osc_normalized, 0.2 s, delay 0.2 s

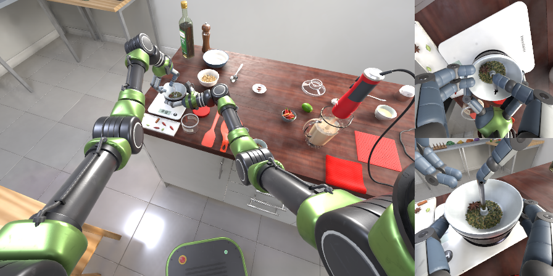R 788 36 59, 71 61 -35, 65 -76 0, 99, tips 0 -58 145, 12 58 147, -12 58 147. L 799 71 97, 0 0 -100, 55 -84 0, 26, tips 0 22 129, 12 -21 131, -12 -21 131. Base. Head -9 56. Camera 107 -11 696, 55 -8 -83, -15 -99 0

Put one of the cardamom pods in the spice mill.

[0.001, -0.002, -0.001, 0.000, 0.000, 0.000, -0.34, 0.000, 0.000, 0.000, 0.000, 0.000, 0.000, 0.000, 0.000, 0.000, -0.146, 0.165, 0.093, 0.034, 0.025, 0.012, 0.58, 0.000, 0.000, 0.000, 0.000, 0.000, 0.000, 0.000, 0.000, 0.000, 0.000, 0.000, 0.000, 0.000, 0.000]
